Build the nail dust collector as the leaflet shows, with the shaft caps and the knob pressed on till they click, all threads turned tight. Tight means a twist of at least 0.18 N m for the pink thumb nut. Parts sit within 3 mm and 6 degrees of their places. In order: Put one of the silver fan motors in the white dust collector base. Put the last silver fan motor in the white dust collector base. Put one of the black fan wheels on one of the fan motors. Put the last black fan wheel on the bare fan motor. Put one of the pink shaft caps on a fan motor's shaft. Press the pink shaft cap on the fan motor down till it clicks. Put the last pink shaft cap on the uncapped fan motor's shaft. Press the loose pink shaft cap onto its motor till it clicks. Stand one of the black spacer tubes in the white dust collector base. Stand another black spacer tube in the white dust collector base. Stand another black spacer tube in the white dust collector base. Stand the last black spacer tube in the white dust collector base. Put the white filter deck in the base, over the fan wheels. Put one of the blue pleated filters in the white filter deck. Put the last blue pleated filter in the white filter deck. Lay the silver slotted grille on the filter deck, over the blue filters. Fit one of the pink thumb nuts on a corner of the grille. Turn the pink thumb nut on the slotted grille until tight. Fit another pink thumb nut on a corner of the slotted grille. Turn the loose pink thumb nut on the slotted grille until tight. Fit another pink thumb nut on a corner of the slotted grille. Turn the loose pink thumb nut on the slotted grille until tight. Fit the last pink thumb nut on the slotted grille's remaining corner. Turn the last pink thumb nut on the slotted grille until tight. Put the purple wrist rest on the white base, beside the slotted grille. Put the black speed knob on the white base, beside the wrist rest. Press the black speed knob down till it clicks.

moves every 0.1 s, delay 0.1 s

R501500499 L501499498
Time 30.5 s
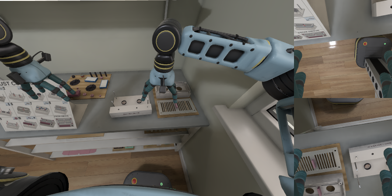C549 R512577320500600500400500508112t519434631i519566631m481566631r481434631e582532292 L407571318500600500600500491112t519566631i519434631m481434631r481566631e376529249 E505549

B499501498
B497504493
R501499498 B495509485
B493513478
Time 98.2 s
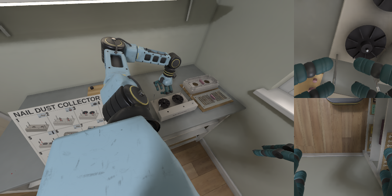C549 R586576253500600500470500595112t519434631i519566631m481566631r481434631e586532177 L520619368480597486562502422023t519520609i519481609m481482609r481519609e461544352 E572549

L429502495497475501500i500499501m500499501r500501501
L432514491497475501500
L436524487498475501500
L442533485498476501500
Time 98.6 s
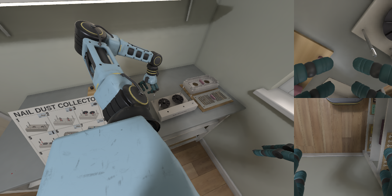C549 R586576253500600500470500595112t519434631i519566631m481566631r481434631e586532177 L495621366485596477584500445022t519519609i519481609m481481609r481519609e447529341 E572549

L448538484499479501500
L460537487499485500500e492503495
L472531490
L485520494
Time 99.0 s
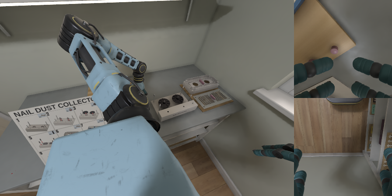C549 R586576253500600500470500595112t519434631i519566631m481566631r481434631e586532177 L480632362490596473593500464022t519519609i519481609m481481609r481519609e444528338 E572549

hold
hold
hold
hold
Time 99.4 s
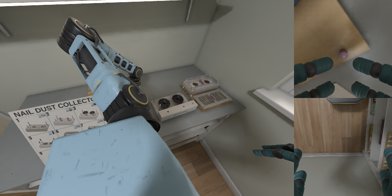C549 R586576253500600500470500595112t519434631i519566631m481566631r481434631e586532177 L476637361491596472594500467022t519519609i519481609m481481609r481519609e444529338 E572549

L497507494
L496514489
L496519489
L498518492
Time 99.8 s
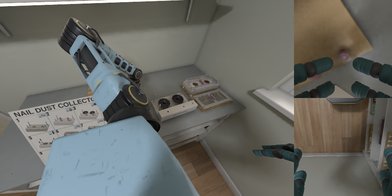C549 R586576253500600500470500595112t519434631i519566631m481566631r481434631e586532177 L476640359491596472594500466022t519519609i519481609m481481609r481519609e444530339 E572549

L499512496
L499506498
hold
Lt500496501i500504501m500505500r500495500
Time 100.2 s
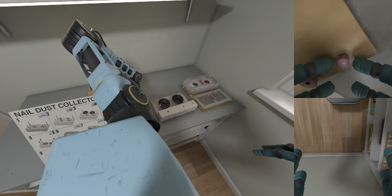C549 R586576253500600500470500595112t519434631i519566631m481566631r481434631e586532177 L475644359491596473594500466021t519519608i519481608m481481609r481519609e445531340 E572549

L499502499500500501500
Lt500496501i500504501m500505500r500495500
Lt500496501i500504501m500505500r500495500
Lt500496501i500504501m500505500r500495500
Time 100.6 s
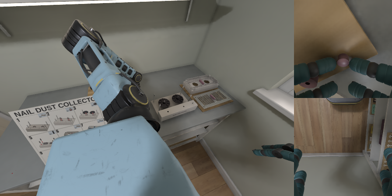C549 R586576253500600500470500595112t519434631i519566631m481566631r481434631e586532177 L475644359490596473594500467013t519514608i519485608m481486609r481514609e445531341 E572549

Lt500496501i500504501m500505500r500495500
Lt500501501i500499501m500505500r500495500
Lt500502500m500505500r500495500
Lm500505500r500495500
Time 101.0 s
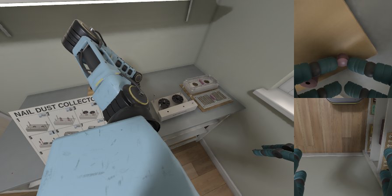C549 R586576253500600500470500595112t519434631i519566631m481566631r481434631e586532177 L475643359490596473594501466010t519512609i519486609m481491609r481509609e445531341 E572549

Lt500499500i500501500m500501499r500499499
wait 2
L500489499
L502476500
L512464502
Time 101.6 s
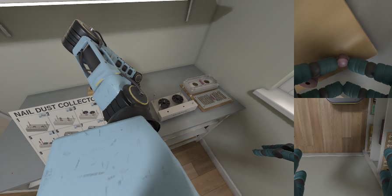C549 R586576253500600500470500595112t519434631i519566631m481566631r481434631e586532177 L475643358490596473594501466011t519513609i519486609m481493609r481507608e445531340 E572549

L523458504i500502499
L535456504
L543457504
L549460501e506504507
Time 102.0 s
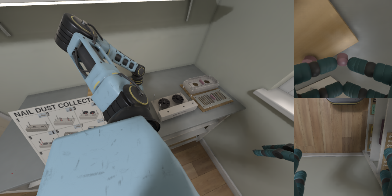C549 R586576253500600500470500595112t519434631i519566631m481566631r481434631e587532177 L482631360490596473594501466011t519512609i519486609m481493608r481507608e444527337 E572549

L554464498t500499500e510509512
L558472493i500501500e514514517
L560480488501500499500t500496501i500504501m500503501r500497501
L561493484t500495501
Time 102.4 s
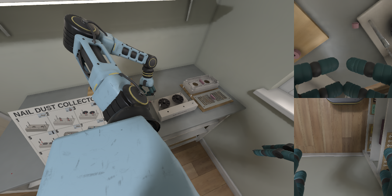C549 R586576253500600500470500595112t519434631i519566631m481566631r481434631e586532177 L499619360489596473594501466008t519511609i519487608m481493608r481507608e447528340 E572549

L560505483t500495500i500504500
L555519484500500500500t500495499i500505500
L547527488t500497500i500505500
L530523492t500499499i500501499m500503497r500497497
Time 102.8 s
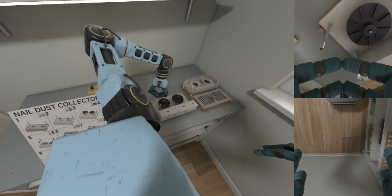C549 R586576253500600500470500595112t519434631i519566631m481566631r481434631e586532177 L518619355489596474594501466000t519506609i519491609m481494611r481507610e456537349 E572549

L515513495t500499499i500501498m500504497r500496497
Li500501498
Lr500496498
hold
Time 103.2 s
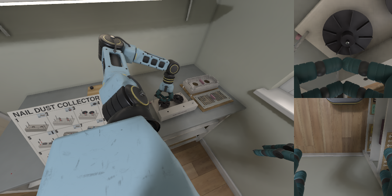C549 R586576253500600500470500595112t519434631i519566631m481566631r481434631e586532176 L526625353489596474594501466000t519505609i519492609m481494610r481506610e462543352 E572549

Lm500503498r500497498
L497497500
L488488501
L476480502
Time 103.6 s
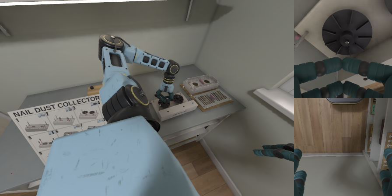C549 R586576253500600500470500595112t519434631i519566631m481566631r481434631e586532177 L526625353489596474594501466000t519505609i519492609m481494610r481506610e462543352 E572549

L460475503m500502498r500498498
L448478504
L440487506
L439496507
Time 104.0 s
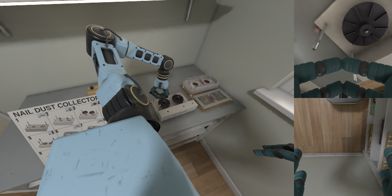C549 R586576253500600500470500595112t519434631i519566631m481566631r481434631e586532177 L515618354490596474594501466000t519505609i519492609m481494610r481506610e454534347 E572549

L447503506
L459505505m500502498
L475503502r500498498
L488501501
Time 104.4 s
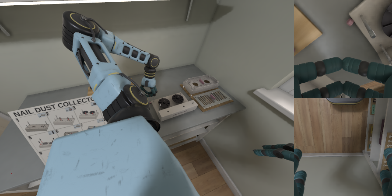C549 R586576253500600500470500595112t519434631i519566631m481566631r481434631e586532177 L498618357490596474594500466000t519505609i519492609m481494610r481506610e446526338 E572549

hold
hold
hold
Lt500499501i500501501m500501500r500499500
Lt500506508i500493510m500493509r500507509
